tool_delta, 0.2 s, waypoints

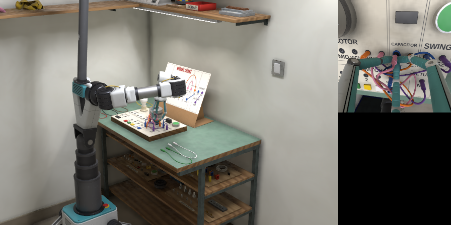R -85 1050 2756, -18 98 2, 15 4 -99, 5, tips 0 -11 199, 8 7 200, -1 6 197. Base. Camera 1935, 0 34 94, 100 0 0

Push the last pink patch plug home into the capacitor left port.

R499500502500500500503t500517494i479486490m512488494 B500500500
